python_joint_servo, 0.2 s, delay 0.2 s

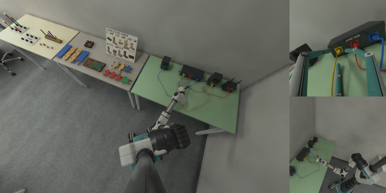R joints 13 -8 49 100 30 -28 102, 569 -629 57, 84 -51 -16, -40 -40 -82, 59, tips 0 -35 200, 30 17 199, -32 21 199. Torso joints 398. Base. Camera 45 -23 1099, 38 -11 -92, -28 -96 0
arm.servo_j([0.221, -0.142, 0.854, 1.742, 0.522, -0.490, 1.786])
arm.gripper.move(0.059)
arm.move_thumb(0.000, -0.035, 0.200)
arm.move_index(0.030, 0.017, 0.199)
arm.move_middle(-0.032, 0.021, 0.199)
torso.move(0.398)
base.move(0.000, 0.000, 0.000)

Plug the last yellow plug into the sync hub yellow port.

arm.servo_j([0.153, -0.145, 0.788, 1.835, 0.352, -0.547, 1.664])
arm.gripper.move(0.057)
arm.move_thumb(0.000, -0.035, 0.199)
arm.move_middle(-0.031, 0.018, 0.199)
